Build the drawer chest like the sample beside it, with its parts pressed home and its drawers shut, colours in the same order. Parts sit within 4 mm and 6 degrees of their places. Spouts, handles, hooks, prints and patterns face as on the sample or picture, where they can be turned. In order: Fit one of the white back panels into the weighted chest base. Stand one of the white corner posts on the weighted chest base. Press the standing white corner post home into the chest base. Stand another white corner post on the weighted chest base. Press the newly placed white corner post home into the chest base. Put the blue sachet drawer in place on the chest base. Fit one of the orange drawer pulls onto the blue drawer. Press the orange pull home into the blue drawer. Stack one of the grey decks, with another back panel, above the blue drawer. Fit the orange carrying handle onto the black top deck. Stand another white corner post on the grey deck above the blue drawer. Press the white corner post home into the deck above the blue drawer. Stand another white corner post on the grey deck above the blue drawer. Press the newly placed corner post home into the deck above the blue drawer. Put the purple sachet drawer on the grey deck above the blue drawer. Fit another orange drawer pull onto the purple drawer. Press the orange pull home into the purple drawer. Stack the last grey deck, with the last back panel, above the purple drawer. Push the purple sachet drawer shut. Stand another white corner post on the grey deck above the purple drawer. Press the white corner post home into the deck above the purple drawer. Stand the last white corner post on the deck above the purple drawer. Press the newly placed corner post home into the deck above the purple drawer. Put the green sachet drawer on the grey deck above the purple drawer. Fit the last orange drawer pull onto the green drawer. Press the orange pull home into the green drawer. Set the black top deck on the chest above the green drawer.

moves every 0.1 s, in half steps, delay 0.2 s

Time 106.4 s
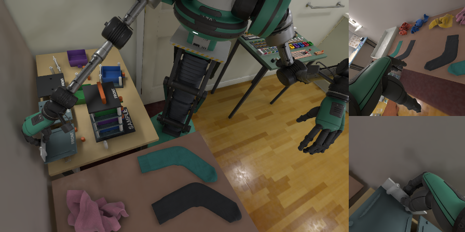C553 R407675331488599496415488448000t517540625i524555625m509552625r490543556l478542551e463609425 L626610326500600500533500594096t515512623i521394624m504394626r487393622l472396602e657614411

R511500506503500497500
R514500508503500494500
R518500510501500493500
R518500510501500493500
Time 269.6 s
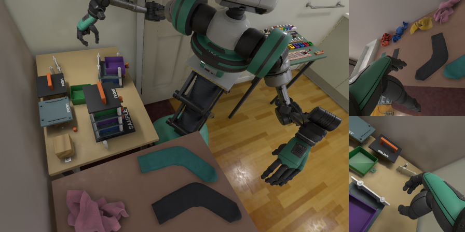C553 R414655469509599504407510465036t515521625i524572625m507572626r490540566l479540559e493631528 L613641310500600500559500580096t515512623i521394624m504394626r487393622l472396602e666648379

R407544497490486521500
R409544480490486521500
R412546466489486520500
R418546455489486520500
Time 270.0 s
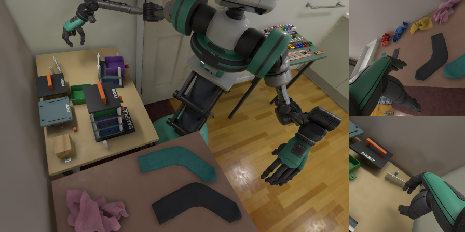C553 R394664470495600497411494455036t515521625i524572625m507572626r490540566l479540559e487630524 L613641310500600500559500580096t515512623i521394624m504394626r487393622l472396602e666647379

R422546451489488517500
R436550456492492514500
R455552466493494513500
R476552479
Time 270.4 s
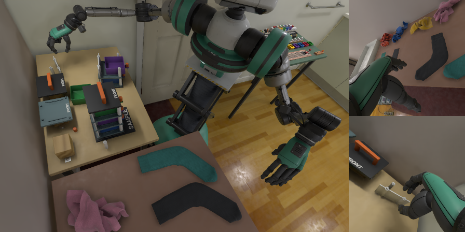C553 R376674460484598489417480448036t515521625i524572625m507572626r490540566l479540559e478629514 L613641310500600500559500580096t515512623i521394624m504394626r487393622l472396602e666647379

R493546490497498503500
R501528496
hold
hold
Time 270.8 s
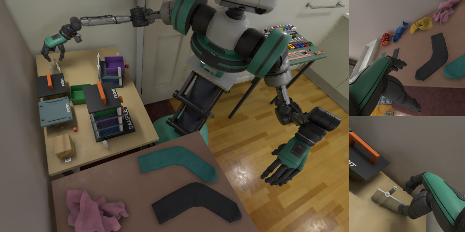C553 R371684456480597486419476446036t515521625i524572625m507572626r490540566l479540559e477633508 L613641310500600500559500580096t515512623i521394624m504394626r487393622l472396602e666647379

R501510499t500504500i500498500m500497500
R501522499t500506500i500495500m500494500
R501530499t500506500
R501532499t500505500i500495500m500494500
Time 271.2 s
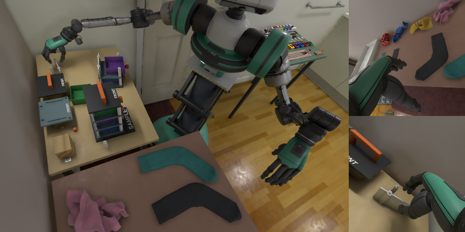C553 R372686456480597486419475446033t515523625i524571625m507570626r490540566l479540559e477634507 L613641310500600500559500580096t515512623i521394624m504394626r487393622l472396602e666647379

R500526500t500505500i500495500m500494500
R500520500t500505500i500495500m500494500
R500514500t500505500i500495500m500494500
R500506500t500505500i500495500m500494500
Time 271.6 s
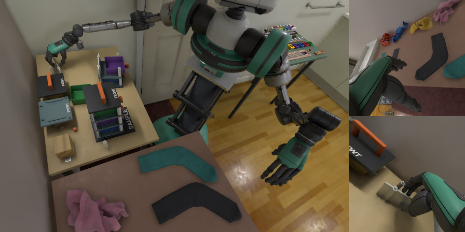C553 R372692456480597485419475446019t515530625i524565625m507562626r490540566l479540559e477636505 L613641310500600500559500580096t515512623i521394624m504394626r487393622l472396602e666647379

R500502500t500505500i500495500m500494500
Rt500505500i500495500m500494500
Rt500506500i500495500m500495500
Rt500504500i500495500m500498499
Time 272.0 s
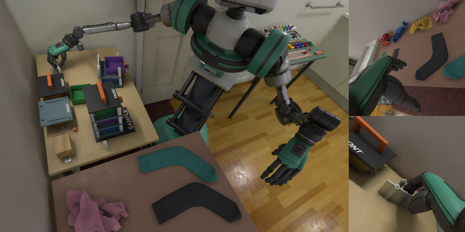C553 R372694456480597485419475446006t515536625i524559625m507555626r490540566l479540559e477637504 L613641310500600500559500580096t515512623i521394624m504394626r487393622l472396602e666647379

Rt500500499i500494500
Rt500507498i499498499m499495498
Rt501515495i498496498m499492497r500500498l500500498
Rt502523491i498494496m499489495r500500497
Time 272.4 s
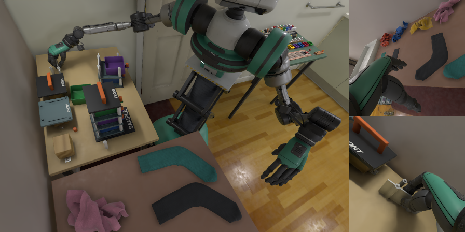C553 R372694455480597485419475446002t515537625i525554626m507553626r490540566l479540559e477637504 L613641310500600500559500580096t515512623i521394624m504394626r487393622l472396602e666647379

Rt502523491i498491496m499489494l501500497
Rt502521491r500500497
R500496500r500500497l501501498
R500478500r500500497l500500498
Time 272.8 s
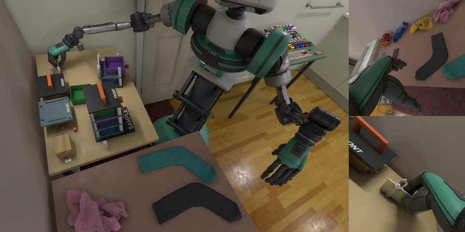C553 R372694456480597485419475446000t516540624i524554625m506552626r490540563l479540557e477637504 L613641310500600500559500580096t515512623i521394624m504394626r487393622l472396602e666647379

R500456500
R503432497t501520492r500500497l500500498
R508420489
R520414469
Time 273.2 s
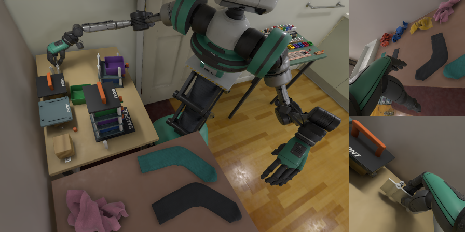C553 R372688456480597486419475446000t516540624i524554625m506552626r491540560l479540554e477633508 L613641310500600500559500580096t515512623i521394624m504394626r487393622l472396602e666647379

R531420449500502500500r499501498l500501498
R541434433501502499500
R547446422
R549458414500502497500r500502499l500501499
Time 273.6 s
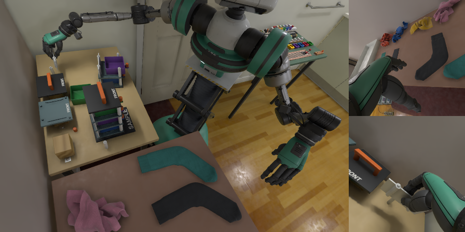C553 R376670448480597486419475447000t515540624i524554625m506552626r490541557l479541552e477628512 L613641310500600500559500580096t515512623i521394624m504394626r487393622l472396602e666647379

R548468409501502496500
R547478408503502494500
R545486404503504494500
R544496402503504494500
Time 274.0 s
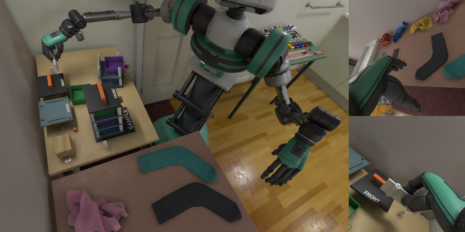C553 R386662429482598488418478448000t515540624i524554625m506552626r490542556l478542551e474628508 L613641310500600500559500580096t515512623i521394624m504394626r487393622l472396602e666647379

R539500401503502494500
R532506400503502494500
R524508397503502494500
R510510394503502497500
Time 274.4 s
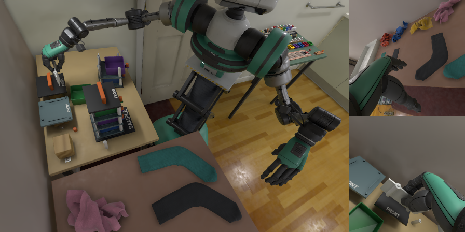C553 R396661408486599491416483449000t515540624i524554625m506552626r490542556l478542551e471633492 L613641310500600500559500580096t515512623i521394624m504394626r487393622l472396602e666647379

R494510395503502497500
R476510400501500499500
R463512407
R460520421
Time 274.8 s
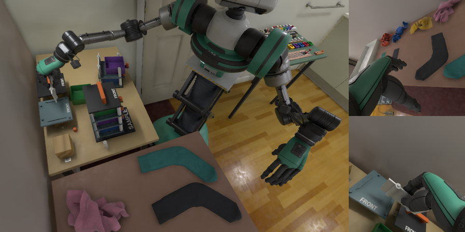C553 R397663385489599494415487449000t515540624i524554625m506552626r490542556l478542551e470634467 L613641310500600500559500580096t515512623i521394624m504394626r487393622l472396602e666647379

R465528439
R477538466499498501500
R490540490
R497528503
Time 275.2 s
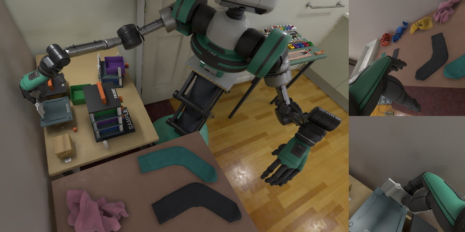C553 R390667369489599494415487449000t515540624i524554625m506552626r490542556l478542551e472627448 L613641310500600500559500580096t515512623i521394624m504394626r487393622l472396602e666647379

hold
R499502501
hold
hold
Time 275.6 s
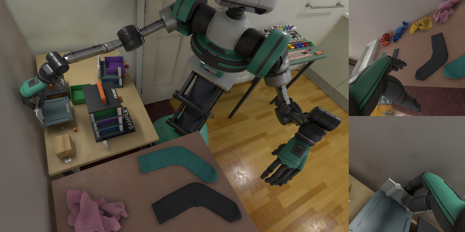C553 R389672369488599493416486448000t515540624i524554625m506552626r490542556l478542551e472627448 L613641310500600500559500580096t515512623i521394624m504394626r487393622l472396602e666647379

R501500501497502506500
R501500504496502510500
R501502504496500513500
R500500503496500513500
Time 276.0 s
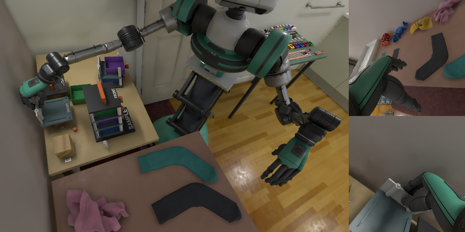C553 R389672368485599492416484449000t515540624i524554625m506552626r490542556l478542551e472630450 L613641310500600500559500580096t515512623i521394624m504394626r487393622l472396602e666647379

R501502501
hold
hold
R500500500
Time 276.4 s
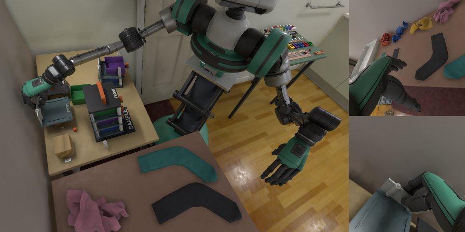C553 R389673369479597490417477449000t515540624i524554625m506552626r490542556l478542551e473632453 L613641310500600500559500580096t515512623i521394624m504394626r487393622l472396602e666647379

Rt500520492i497490496
hold
hold
R500500500500498500500
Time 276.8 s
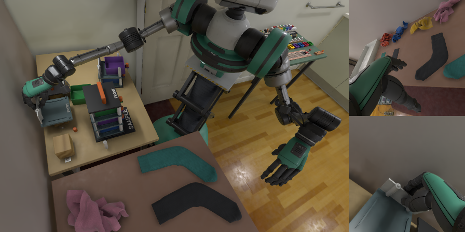C553 R389673369479597490417477449000t515540624i523554625m506552626r490542556l478542551e473632453 L613641310500600500559500580096t515512623i521394624m504394626r487393622l472396602e666647379

hold
R501502501
R501504501
R500508500
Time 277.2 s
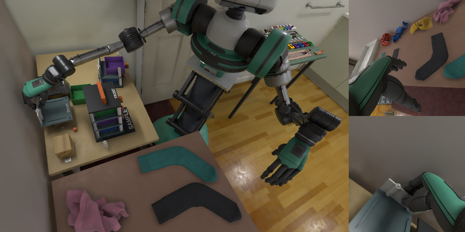C553 R389673369479597490417477449000t515540624i523554625m506552626r490542556l478542551e473632453 L613641310500600500559500580096t515512623i521394624m504394626r487393622l472396602e666647379

R500510500
R500508500
R501506501
R501504501
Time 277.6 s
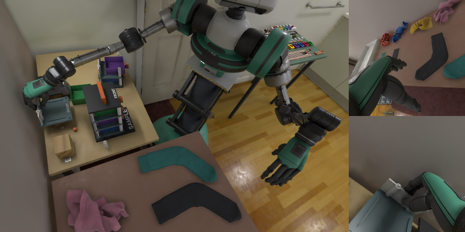C553 R389675369479597490417477449000t515540624i523554625m506552626r490542556l478542551e473633453 L613641310500600500559500580096t515512623i521394624m504394626r487393622l472396602e666647379

hold
hold
R504500501501500499500
R510500504501500496500
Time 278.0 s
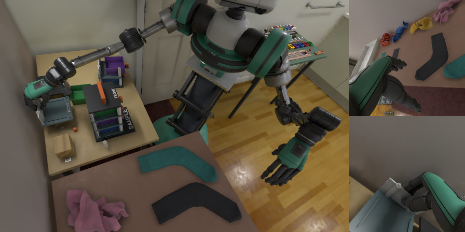C553 R389675369479597490417477449000t515540624i523554625m506552626r490542556l478542551e473633453 L613641310500600500559500580096t515512623i521394624m504394626r487393622l472396602e666647379

R514500508503500494500
R518500510504500493500
R520502511504500493500
R520502511503500492500
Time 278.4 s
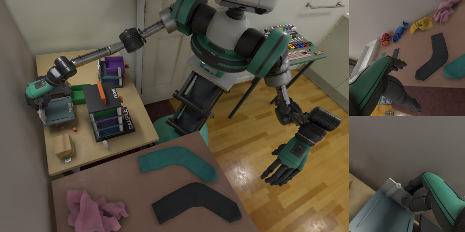C553 R391675370482598492417480448000t515540624i523554625m506552626r490542556l478542551e473634455 L613641310500600500559500580096t515512623i521394624m504394626r487393622l472396602e666647379

R517502508
R514502506501500496500
R507502504503500497500
hold
